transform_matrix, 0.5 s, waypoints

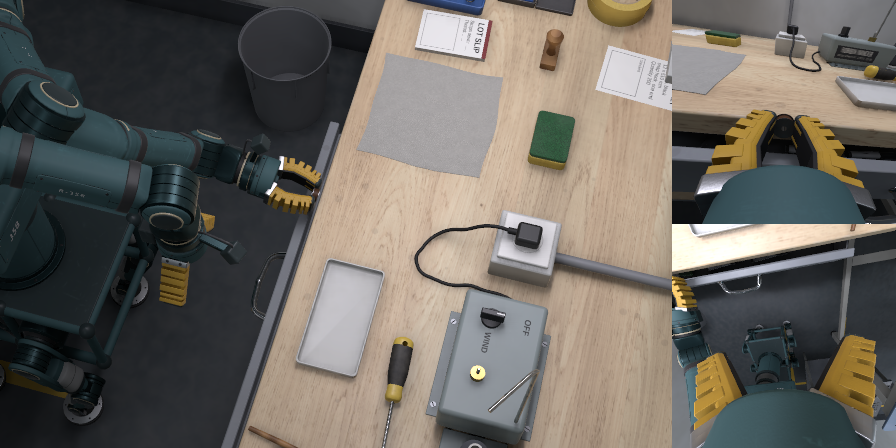R 558 -198 205, 0 0 -100, 0 -100 0, 87. L 656 70 4, 98 -3 -18, -3 -100 -2, 19. Camera 965 -810 1638, -13 45 -88, 96 27 -1
right matrix: 1.000 0.000 0.000 0.558 0.000 -1.000 0.000 -0.198 0.000 0.000 -1.000 0.205; gripper: 0.087
left matrix: 0.179 -0.032 0.983 0.656 -0.028 -0.999 -0.028 0.070 0.983 -0.023 -0.180 0.004; gripper: 0.019

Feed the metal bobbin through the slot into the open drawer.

right matrix: 1.000 0.000 0.001 0.557 0.000 -1.000 0.000 -0.197 0.001 0.000 -1.000 0.205
left matrix: -0.082 -0.004 0.997 0.660 0.002 -1.000 -0.004 0.070 0.997 0.002 0.082 -0.020; gripper: 0.015
